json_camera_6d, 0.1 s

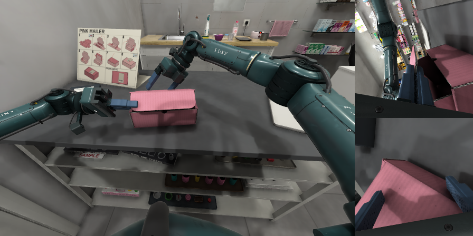R -73 -119 532, -63 61 48, 62 2 78, 100. L -131 -39 391, 100 3 5, -5 32 94, 2. Camera 331, 0 -78 -63
{"right": {"position": [-0.073, -0.119, 0.532], "rotation": [-0.470, -0.789, 0.396, 0.623, 0.021, 0.782], "gripper": 0.100}, "left": {"position": [-0.131, -0.039, 0.391], "rotation": [-0.016, 0.946, -0.324, -0.054, 0.323, 0.945], "gripper": 0.002}}

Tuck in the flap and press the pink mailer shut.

{"right": {"position": [-0.073, -0.118, 0.532], "rotation": [-0.470, -0.789, 0.396, 0.623, 0.021, 0.782], "gripper": 0.100}, "left": {"position": [-0.131, -0.037, 0.403], "rotation": [-0.032, 0.999, -0.038, -0.073, 0.035, 0.997], "gripper": 0.000}}
